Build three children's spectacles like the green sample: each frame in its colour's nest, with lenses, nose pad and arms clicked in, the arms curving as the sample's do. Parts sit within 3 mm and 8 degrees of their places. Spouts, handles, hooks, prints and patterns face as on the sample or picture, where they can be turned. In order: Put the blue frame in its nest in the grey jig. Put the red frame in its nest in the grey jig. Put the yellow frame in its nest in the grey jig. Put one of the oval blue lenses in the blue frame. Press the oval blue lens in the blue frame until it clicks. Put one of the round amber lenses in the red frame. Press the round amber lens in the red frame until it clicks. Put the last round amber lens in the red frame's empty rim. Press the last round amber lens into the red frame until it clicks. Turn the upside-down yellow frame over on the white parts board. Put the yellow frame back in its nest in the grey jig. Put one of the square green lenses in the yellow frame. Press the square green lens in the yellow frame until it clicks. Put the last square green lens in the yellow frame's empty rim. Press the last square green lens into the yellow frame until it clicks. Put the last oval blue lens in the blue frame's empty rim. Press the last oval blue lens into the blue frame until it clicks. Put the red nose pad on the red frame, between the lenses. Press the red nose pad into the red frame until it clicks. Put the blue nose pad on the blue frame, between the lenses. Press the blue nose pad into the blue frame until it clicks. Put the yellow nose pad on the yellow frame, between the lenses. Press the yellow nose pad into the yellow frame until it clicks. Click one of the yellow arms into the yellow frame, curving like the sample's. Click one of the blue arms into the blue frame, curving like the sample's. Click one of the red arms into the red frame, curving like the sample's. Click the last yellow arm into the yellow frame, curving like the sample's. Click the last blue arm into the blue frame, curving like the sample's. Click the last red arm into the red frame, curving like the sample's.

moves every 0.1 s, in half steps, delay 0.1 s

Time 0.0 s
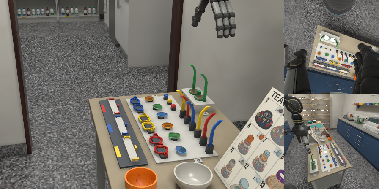C524 R567572582500600500550500414152t500408676i530590678m500590678r470590678e649433626

hold
B504500500
B515500500
B531500499
B545500499
B554500499
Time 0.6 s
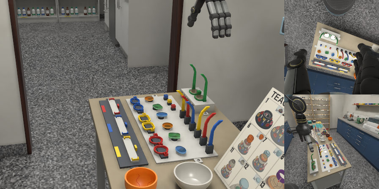C524 R557572577499600500550500413152t500408676i530590678m500590678r470590678e639433620

B559500499
B560500498
B556500498
B547500499
B535500499
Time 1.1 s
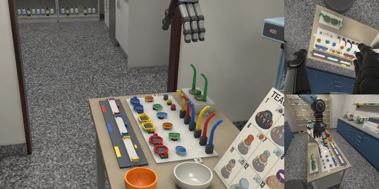C524 R531572563500600500550500413152t500408676i530590678m500590678r470590678e614433606

B520500499
hold
hold
hold
hold
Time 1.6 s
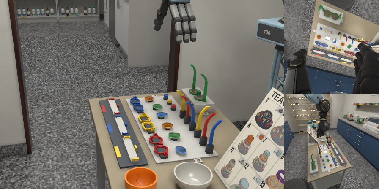C524 R527572561500600500550500413152t500408676i530590678m500590678r470590678e610433604

hold
hold
hold
hold
hold
Ri500506497r500506497
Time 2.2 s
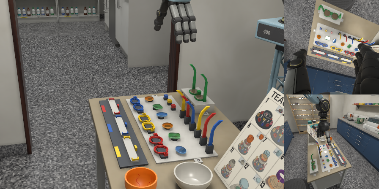C524 R527572561500600500550500413152t500408676i530590678m500590678r470590678e610433604

Ri500517492r500517492
Ri500522488r500522488
Ri500522487r500522487
Ri500518488r500518488
Ri500514489r500514489
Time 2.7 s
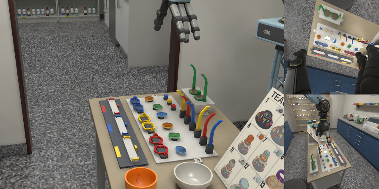C524 R527572561500600500550500413152t500407676i530614666m500590678r470614666e610433604

hold
hold
R498502500500502500500t500502500m500499500
R496506502500506500500t500505500m500495500
R494514502500512500500t500508500m500492500
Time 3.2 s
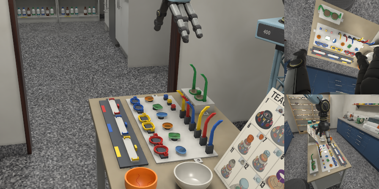C524 R527572561500600500549500413152t500408676i530624657m500589678r470624657e610433604

R492520502500518500500t500510500m500490500
R488526504500526500500t500511500m500490500
R484532504500530500500t500509499m500489499
R482538504500534500500t500507499m500490499
R480540506500538500500t500506499m500490499
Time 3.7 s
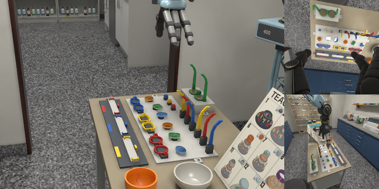C524 R523580562500600500526500403124t500424676i530625657m500571678r470625657e604437601

R482542506500538500500t500506500m500490500
R482540506500538502500t500507500m500489500
R480542506500538502500t500508500m500488500
R480540506500538500500t500509500m500488500
R480542506500538500500t500509500m500488500
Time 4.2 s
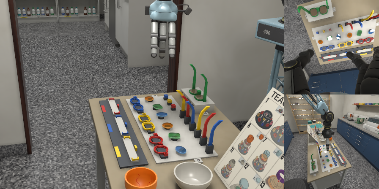C524 R518591563500600500491500400099t500433676i530625657m500555678r470625657e595442597

R480540506502538500500t500509500m500489500
R482540504502538500500t500509500m500488500
R480540504500538502500t500509500m500488500
R480542506500538502500t500509500m500489500
R480542508500538502500t500509500m500495500
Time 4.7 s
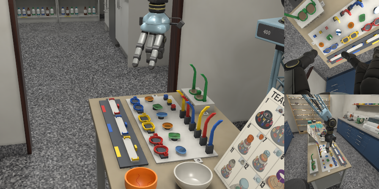C524 R513601564500600500460500408073t500443676i530625657m500540678r470625657e589447593

R480542504500538500500t500510500m500496500
R480540506500538500500t500511500
R480540506500538502500t500512500
R482540506500538502500t500503500
R482540504500538500500t500510498i500497503m500483496r500497503
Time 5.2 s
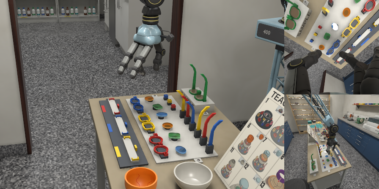C524 R508612566500600500431500428054t500458676i530625657m500535678r470625657e582454588

R480542504500538500500t500501500i500501500m500499500r500501500
R480542506500538502500t500505500m500502501
R480542506500538502500i500501499r500501499
R480540506500538500500
R480540504500536500500
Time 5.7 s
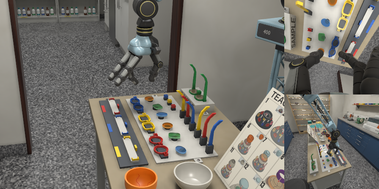C524 R503622567500600500410500457047t500463676i530624658m500533678r470624658e575462583

R482540506500534502500i500502498r500502498
R484538504500532502500
R488538504500526500500
R488536504500520500500
R492532502500514502500
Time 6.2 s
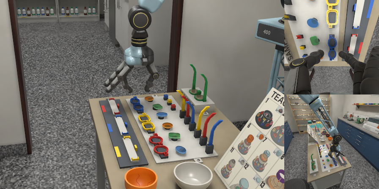C524 R499633568501600500401501483047t500463676i530623659m500533678r470623659e569471578

R496526502500510502500
R500518500
R500510500
R500504500
hold
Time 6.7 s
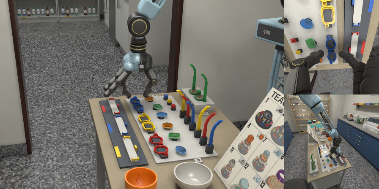C524 R498638569500600500401500490047t500463676i530623659m500533678r470623659e566476577

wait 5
R502508496
R504516492
R506528484500498500500
R506534480
R504536484
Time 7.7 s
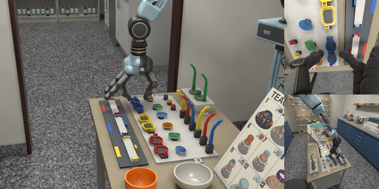C524 R498641567500600500401500489047t500463676i530623659m500533678r470623659e565478576

R502532492
R502526498
R500518500
hold
hold
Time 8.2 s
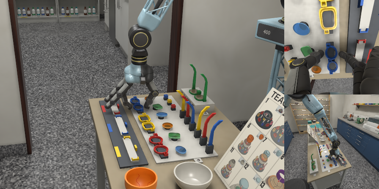C524 R499649565500600500401500489047t500463676i530623659m500533678r470623659e562483574

hold
Rt500503500i500502498m500496500r500502498
Rt500505500m500495500
Rm500495500
Rt500505500m500499500
Rt500501500m500498499
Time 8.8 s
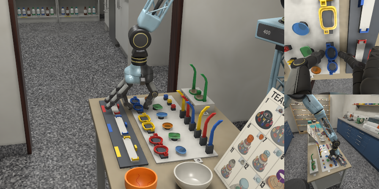C524 R499649565500600500401500489041t500467676i530622660m500531679r470622660e562483574

Rt500506498i500501499m500487496r500501499
Rt500513496i500497502m500476492r500497502
Rt500518494i500494505m500469488r500494505
R502500500i500492506m500472489r500492506
Rt500519494i500494504m500472490r500494504
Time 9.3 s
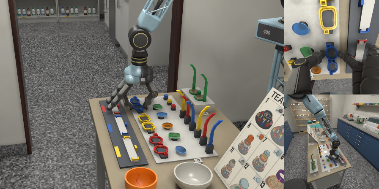C524 R499649565500600500401500489034t500469675i530614666m500527677r470614666e562483574

Ri500496503r500496503
Ri500499501r500499501
Ri500501499r500501499
R500496498
R500486496
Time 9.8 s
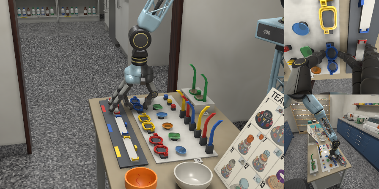C524 R499649565500600500401500489034t500470675i530608670m500528678r470608670e562483574

R494476482i500497502r500496502
R486472460502498500500i500495503r500495503
R478476434504498500500
R470484412506500500500i500498501r500495503
R466492404506500502500i500498501
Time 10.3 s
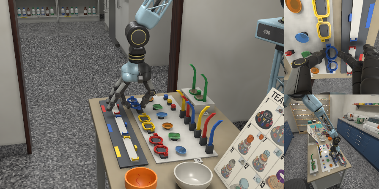C524 R495643552500600502401500488034t500470675i530603673m500528678r470603673e565483565

R466498400506500502500
R466496404506500502500
R468498404506500500500i500498501
R470500414504500502500
R476504428504500502500
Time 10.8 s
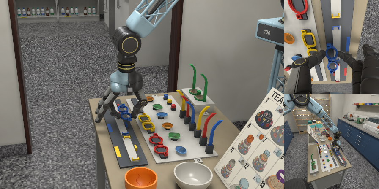C524 R487643529500600507401501488034t500470675i530602674m500528678r470601674e567492551

R484506452
R490510474i500498501
R494510490
R500506498
hold
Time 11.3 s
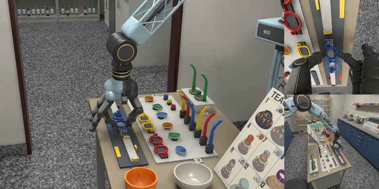C524 R484645520499600508401500488034t500470675i530600675m500528678r470600674e568500544

R500500500
hold
hold
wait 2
R502508502
R504516502500498502500
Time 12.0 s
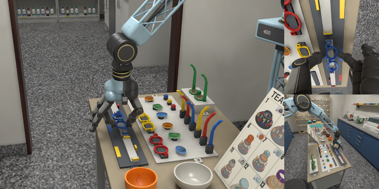C524 R484645520499600508401500488034t500470675i530599675m500528678r470600674e567501544

R504520502
R502514500t500514496i500499500m500478493
R500508500t500505499m500492498
R498504500t500499500i500501500m500500501
R500502500i500501500m500501500
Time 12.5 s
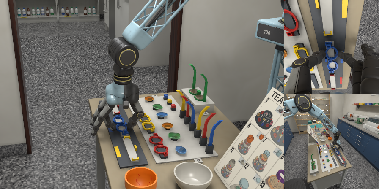C524 R484649520498600508401499487035t500470675i530598675m500528678r470600674e567502544

Rt500499500
Rt500499500m500501499
Rt500497500m500502500
Rt500496500m500502500
Rt500496500m500502500
Rt500496500
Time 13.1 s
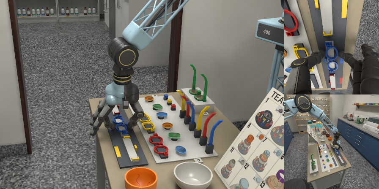C524 R484649520498600508401499487041t500467675i530600675m500531678r470600674e567502544

hold
Rt500497500
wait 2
R502492498
R508484496500496500500t500496501i500506497m500505500r500506497
R526480486498486500500i500513492m500506500r500513491
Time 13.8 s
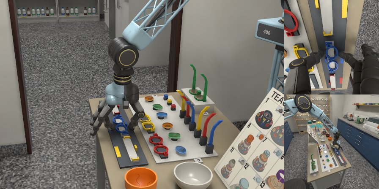C524 R485648520498600508401499487046t500464675i530600675m500533678r470601674e568501544

R546482474496474500500i500513492m500504500r500513492
R566486460494462498500i500510493r500508494
R576488454494456496500i500510493r500515488
R580490452494452496500
R578492454494454496500i500507494
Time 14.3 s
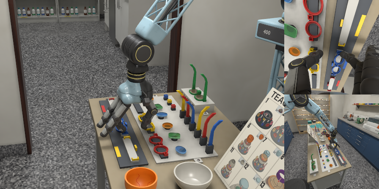C524 R497644513497600504407499463053t500461676i530614666m500537678r470612667e572492544

R570496458496460496500r500508493
R556500466498468496500i500505496r500505496
R534508478498480496500i500504496
R518512490498490498500i500505496
R506510498498496498500i500506495
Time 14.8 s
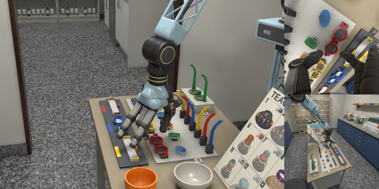C524 R514644503499600500425499434053t500460676i530619662m500537678r470624657e576486544

hold
hold
hold
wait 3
R498508500
R498516498
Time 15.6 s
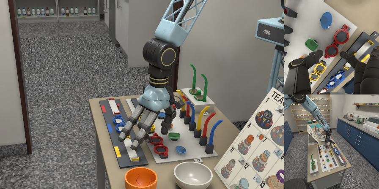C524 R514645502500600499425499433053t500460676i530624658m500537678r470625657e575486545

R500522498
R500518500
R500510500
hold
hold
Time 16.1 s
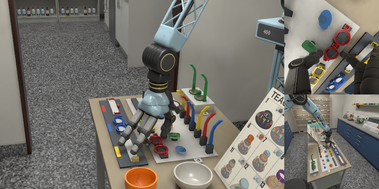C524 R514649502500600499425499433053t500460676i530624658m500537678r470625657e574489544

Rt500502500m500499500
Rt500505500m500495500
hold
Rt500505500
Rt500501500m500500501
Rt500507499i500499500m500489498r500497502
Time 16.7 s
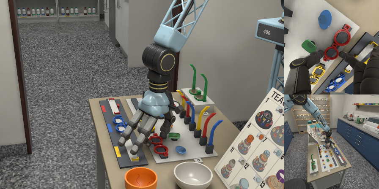C524 R514649502500600499425499433046t500464676i530624658m500533678r470625657e574489544

Rt500514496i500496503m500478493r500494505
Rt500519494i500492506m500471489r500493506
Rt500519494i500493506m500473490r500492506
Rt500520494i500495504m500472490r500492506
Ri500497502r500492506
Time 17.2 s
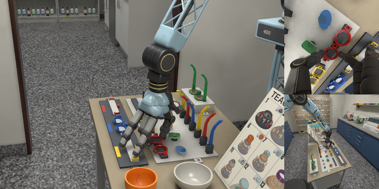C524 R514649502500600499425499433041t500466675i530612668m500530677r470616664e574489544

Rr500492505
Ri500498502r500492505
R500498502i500497502r500492505
R498490504i500498501r500492505
R494478510i500499501r500492505
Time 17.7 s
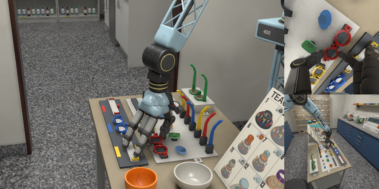C524 R514649502500600499425499433041t500466675i530609670m500530677r470606671e574489544

R482472530
R468470554500500498500
R454478576
R448488588498500498500
R444494592496500498500
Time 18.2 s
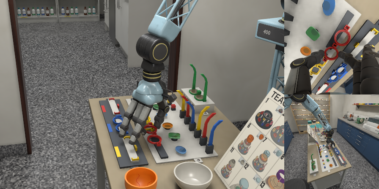C524 R508643512500600499425500433041t500466675i530606672m500530677r470598676e571485552

R444494594
R444494594498500498500
R446494592498500498500
R444494594498502498500
R444494594498502498500
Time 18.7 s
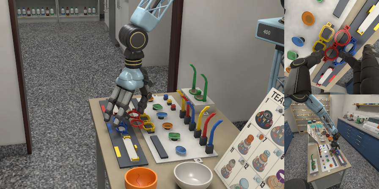C524 R493642536502600497426500433041t500466675i530606672m500530677r470598676e562486570

R444494594498500498500e474514558
R446496592498500498500
R446498590498500498500
R448500586
R456508574498500500500
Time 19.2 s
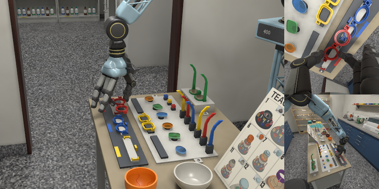C524 R477640563504600495425500433041t500466675i530606672m500530677r470598676e554491589

R466516556
R480522534
R492522516500500500500
R498512504
R500504500
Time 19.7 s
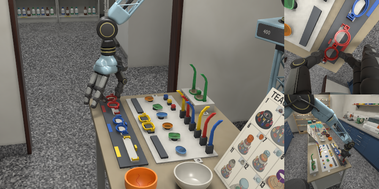C524 R471645573505600494425500433041t500466675i530606672m500530677r470598676e550496594

hold
hold
hold
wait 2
R500506500498498498500
R500514502498496498500
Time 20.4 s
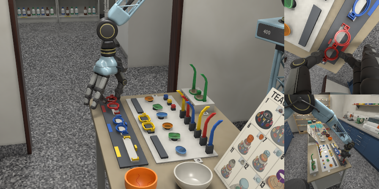C524 R471645573505600494425499433041t500466675i530606672m500530677r470598676e550496594

R500518502498496498500
R500514500t500515496m500479494
R502508498t500505499i500501500m500493498
Rt500499500m500500501
R500502500m500500499
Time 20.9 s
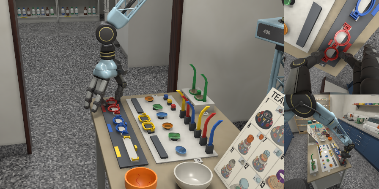C524 R471649574506600493427500432042t500466675i530606672m500531678r470598676e549500595

R500500500t500499500i500500501m500500499
Rt500499500
Rt500497500m500502500
Rt500496500m500502500
Rm500502500
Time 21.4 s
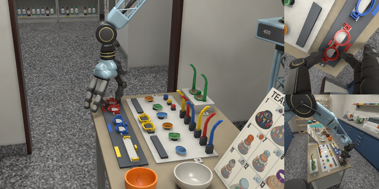C524 R471649574506600493427500432047t500463675i530606672m500533677r470598676e549500595

Rt500498500
R502492498i500501500
R506482494t500501500i500517487m500501501r500527481
R520478476500506502500t500502500i500519485m500497500r500526482
R536480454502510502500t500508499i500511491m500488498r500517488
R552484432504516502500t500500501i500508493m500500501r500508493
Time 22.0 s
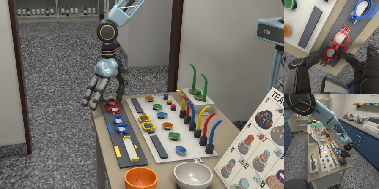C524 R474645570505600493425499434049t500462675i530620661m500534678r470620661e552494592

R560488420504518502500t500500501m500503501
R568488416504520502500t500498501
R568488416504520502500t500499500
R568488416506520502500r500501499
R566490414506520502500m500501500
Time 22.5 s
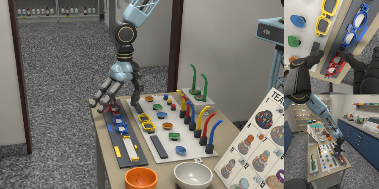C524 R490642550502600495415499447048t500463676i530624657m500534678r470624657e561484574

R564490416504520502500
R564494420504518500500
R554502432504516500500
R544512442504512500500
R526520466502508500500
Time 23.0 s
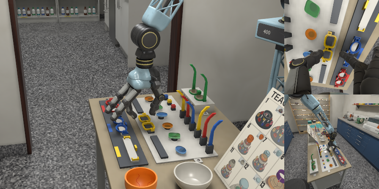C524 R505641531500600499408500461049t500463676i530625657m500535678r470625657e571480558

R512522486
R502514498
hold
hold
hold
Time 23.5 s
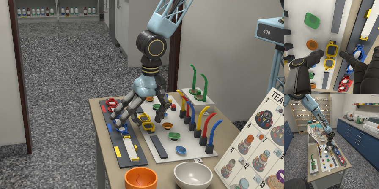C524 R509645526500600500406500465049t500463676i530625657m500535678r470625657e572482553

hold
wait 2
R498508500
R498518500
R500524498
R500520498
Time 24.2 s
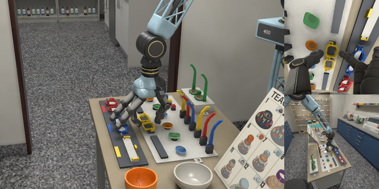C524 R508647526500600500407500464049t500463676i530625657m500535678r470625657e571484553

R500510500
hold
hold
Rt500504500m500497500
Rt500505500m500495500
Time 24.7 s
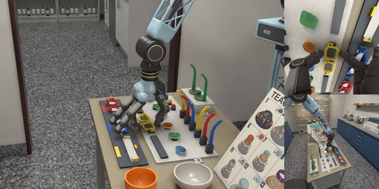C524 R508649526500600500407500464048t500463676i530625657m500535678r470625657e570486553

hold
Rt500505500m500495500
Rt500504499i500499501m500494498r500499501
Rt500511497i500494505m500483495r500495504
Rt500517494i500493506m500473490r500493506
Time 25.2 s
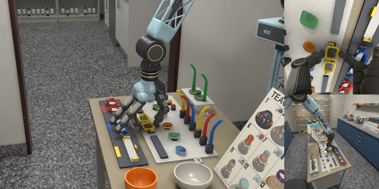C524 R508649526500600500407500464039t500468676i530623658m500530678r470623658e570486553

Rt500519494i500492506m500472490r500492506
Rt500519494i500492506m500471490r500492506
Ri500492506r500492506
Ri500492505r500492505
Ri500492505r500492505
